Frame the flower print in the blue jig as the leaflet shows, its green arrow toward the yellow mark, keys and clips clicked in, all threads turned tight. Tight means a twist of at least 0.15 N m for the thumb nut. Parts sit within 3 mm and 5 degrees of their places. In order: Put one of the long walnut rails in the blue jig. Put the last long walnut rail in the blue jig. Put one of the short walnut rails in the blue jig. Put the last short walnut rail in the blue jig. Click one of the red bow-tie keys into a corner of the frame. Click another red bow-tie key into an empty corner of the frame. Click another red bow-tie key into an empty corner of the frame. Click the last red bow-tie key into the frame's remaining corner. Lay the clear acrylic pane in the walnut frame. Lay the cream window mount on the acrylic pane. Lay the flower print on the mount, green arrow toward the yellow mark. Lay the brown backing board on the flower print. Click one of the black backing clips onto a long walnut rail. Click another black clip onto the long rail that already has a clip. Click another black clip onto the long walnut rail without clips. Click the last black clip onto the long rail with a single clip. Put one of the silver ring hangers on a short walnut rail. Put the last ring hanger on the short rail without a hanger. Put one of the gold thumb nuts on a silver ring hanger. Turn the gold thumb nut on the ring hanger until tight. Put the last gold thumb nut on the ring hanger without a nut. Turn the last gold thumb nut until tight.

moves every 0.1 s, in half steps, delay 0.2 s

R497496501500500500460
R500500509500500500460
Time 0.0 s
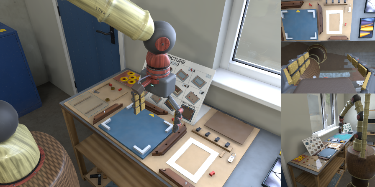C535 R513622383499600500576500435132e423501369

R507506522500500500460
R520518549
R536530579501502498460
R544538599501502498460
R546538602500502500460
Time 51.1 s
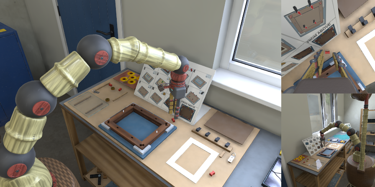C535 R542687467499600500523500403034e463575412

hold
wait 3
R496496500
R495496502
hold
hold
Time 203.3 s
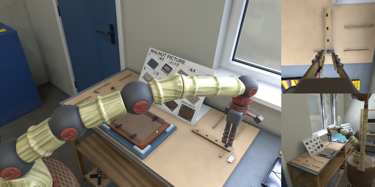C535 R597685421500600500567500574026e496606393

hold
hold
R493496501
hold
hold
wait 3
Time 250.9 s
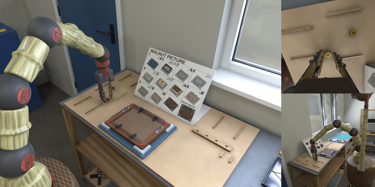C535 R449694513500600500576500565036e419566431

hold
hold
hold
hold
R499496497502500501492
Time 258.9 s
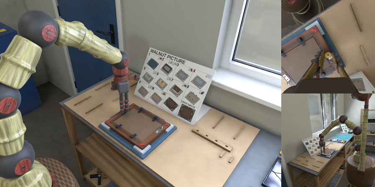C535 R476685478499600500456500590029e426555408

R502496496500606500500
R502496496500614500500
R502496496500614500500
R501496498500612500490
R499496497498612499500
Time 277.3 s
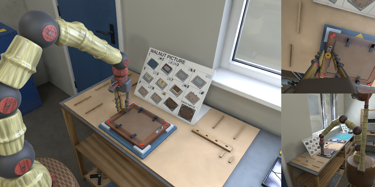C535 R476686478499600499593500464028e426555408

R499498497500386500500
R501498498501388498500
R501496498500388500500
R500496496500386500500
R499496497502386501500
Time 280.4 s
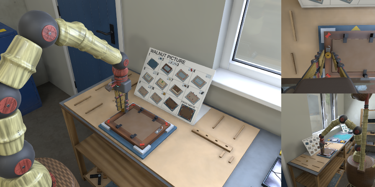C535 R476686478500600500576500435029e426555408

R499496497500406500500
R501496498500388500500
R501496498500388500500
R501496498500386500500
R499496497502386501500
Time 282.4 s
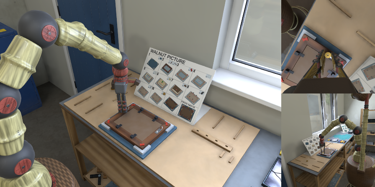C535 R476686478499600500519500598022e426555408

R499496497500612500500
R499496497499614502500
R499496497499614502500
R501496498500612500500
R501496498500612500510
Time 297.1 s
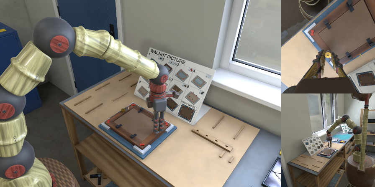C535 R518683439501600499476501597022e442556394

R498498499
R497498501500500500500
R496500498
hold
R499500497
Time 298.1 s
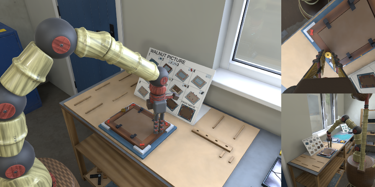C535 R518685439501600499476501597022e443556394

R498498499501544498490
R498498499501586498500
R498498499503604499500
R498498499502606501500
R498498499502606501500
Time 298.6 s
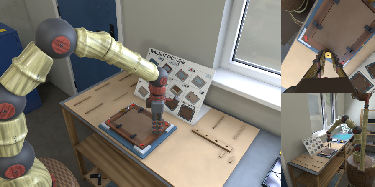C535 R518685439501600499516501599022e443556394

R497498501503604499500
R497498501501604498500
R497498501503606499500
R497498501503606499500
R500498500503606499500
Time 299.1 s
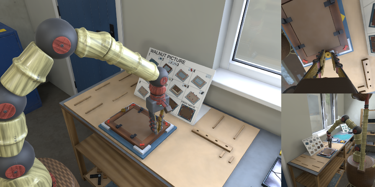C535 R518685439501600499591500542022e443556395

R500498500503606499500
R499498502503606499510
R499498502501606498507
R499498502501590498500
R499498502501518498500
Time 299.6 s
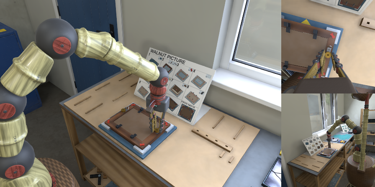C535 R518685439500600499585499448022e443557394

R498496499500440500500
R497494496500402500500
R499496497500394500500
R498498499500394500500
R498498499500394500500
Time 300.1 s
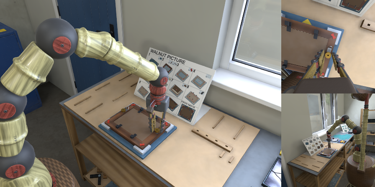C535 R518685439501600499595499469029e443556394

R498496499498394499500
R498496499498394499500
R498496499498394499500
R498496499499394502500
R498496499499394502500
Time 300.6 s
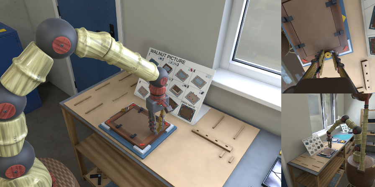C535 R518685439501600500579499562029e443556394

R498498499498394499487
R498498499498394499500
R498496499500410500500
R498496499500482500500
R498496499500560500500
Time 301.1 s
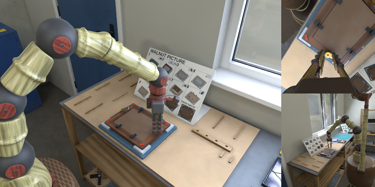C535 R518685439501600499493501600026e443556394

R498496499501598498500
R498496499503606499500
R498496499503606499490
R498496499502606501500
R498496499503606499500
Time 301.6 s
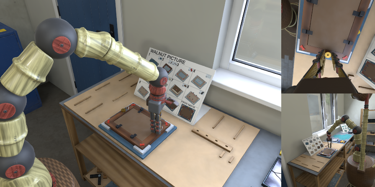C535 R518685439501600499552500585022e443556394

R498496499503606499500
R498496499503606499500
R498496499501606498500
R497496501501606498500
R499496502503606499510
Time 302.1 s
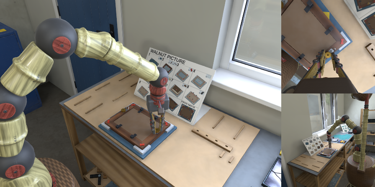C535 R518685439501600499600499504022e443556394

R500496500503606499507
R500496500503598499500
R499496502503562499500
hold
R496498498500504500500
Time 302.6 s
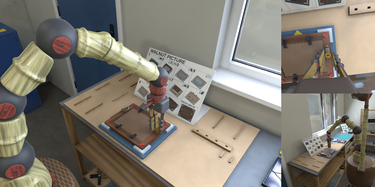C535 R518685440501600499564499423031e443556394

hold
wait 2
R499498497
R499502497500492500500
R498502499500456500500
R498498499500418500500
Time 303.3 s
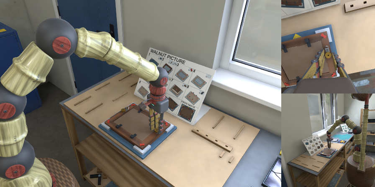C535 R518685439501600500560499420029e443556394

R498496499498398499500
R498496499498394499500
R497496501497394501500
R498496499499394502500
R498498499500394500500
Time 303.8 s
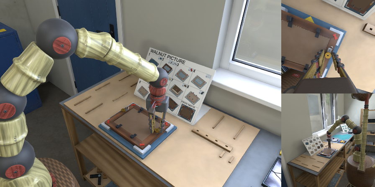C535 R518686439501600500598499478029e443557394

R499498497500394500500
R498496499498394499500
R500496500498394499500
R498496499498394499500
R498496499500394500487
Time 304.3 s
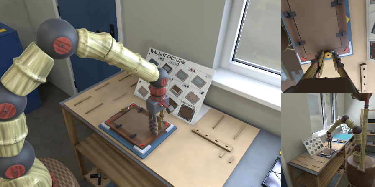C535 R518686439501600500572500569029e444557394

R498496499499394502500
R498498499497410501500
R498498499500482500500
R498498499501560498500
R498496499501598498500
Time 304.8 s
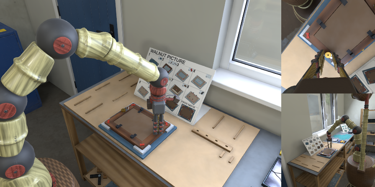C535 R518686439501600499486501599029e444557395

R498496499503606499500
R497496501503606499500
R497496501503606499500
R497496501502606501490
R497496501503606499500
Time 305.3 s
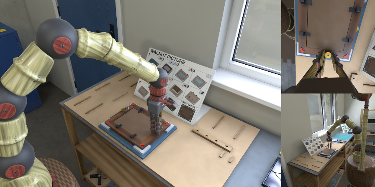C535 R518686439501600499560500580022e443557394

R499496502503606499500
R499496502503606499500
R499496502503606499500
R499496502503606499510
R499496502503606499507
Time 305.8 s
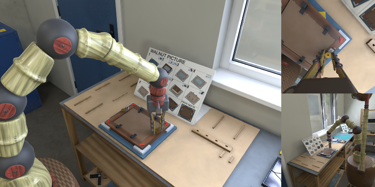C535 R518686439501600499600499494022e444557395

R501496503503590499500
R502496501501518498500
R502496501501440498500
R498496499500402500500
R496496498500394500500
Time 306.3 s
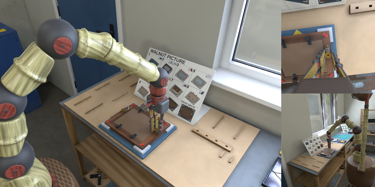C535 R518686439500600499571499430025e444557395

R498496499500394500500
R498496499498394499500
R498496499498394499500
R498498499500394500500
R498498499499394502500
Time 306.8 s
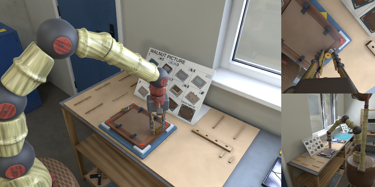C535 R518686439501600499598499517029e443557395

R498496499497394501500
R498496499498394499500
R498496499500394500487
R498498499500394500500
R498498499498402499500
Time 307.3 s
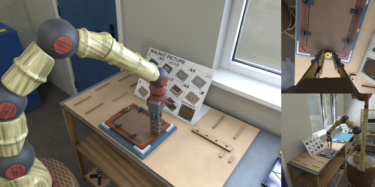C535 R518686439501600499540500592029e444557395

R496498498498438499500
R498496499500478500500
hold
hold
R498496499500500500500
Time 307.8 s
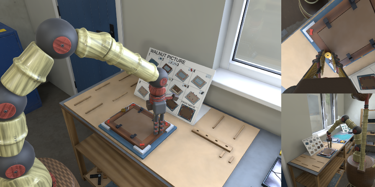C535 R518686439501600499475501597023e443557395

R498496499500500500490
hold
hold
R498496499500544500500
R498496499500588500500
R498496499503604499500
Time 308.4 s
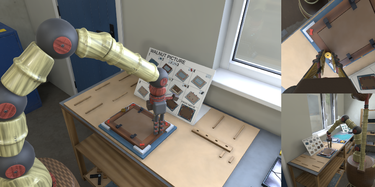C535 R518686439501600500475501597022e443557395

R498496499503604499500
R498496499503606499500
R498496499503606499500
R498496499503606499500
R498496499503606499500
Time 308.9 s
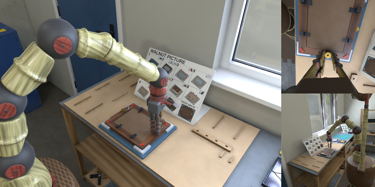C535 R518686439501600499560500580022e444557395

R498496499501606498500
R498496499501606498500
R497496501503606499500
R498496499503606499510
R500496500503606499506
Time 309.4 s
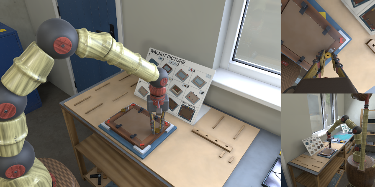C535 R518686439501600499600499495022e444557395

R499496502503592499500
R499494502501518498500
R499494502500440500500
R498496499500402500500
R497498496500394500500
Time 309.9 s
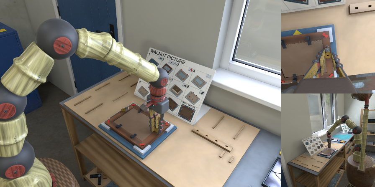C535 R518686439501600499571499430025e444557395

R496498498498394499500
R498498499498394499500
R498498499497394501500
R498496499499394502500
R498496499500394500500
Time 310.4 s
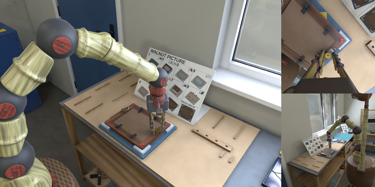C535 R518686439501600499598499517028e443557395

R498496499500394500500
R498496499498394499500
R498496499498394499488
R498498499498394499500
R498498499499408502500
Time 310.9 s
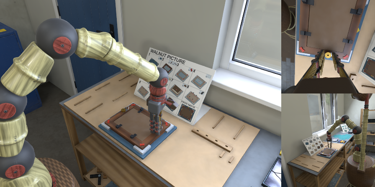C535 R518686439501600500540500592028e443557395

R498496499500482500500
R498496499501560498500
R498496499503598499500
R498498499502606501500
R498498499502606501500
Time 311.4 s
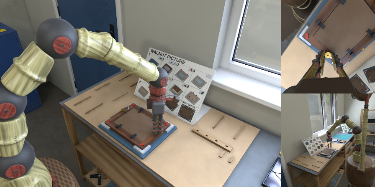C535 R518686439501600499505501600023e443556395

R498496499500606500500
R498496499501606498490
R498496499501606498500
R498496499503606499500
R498496499503606499500
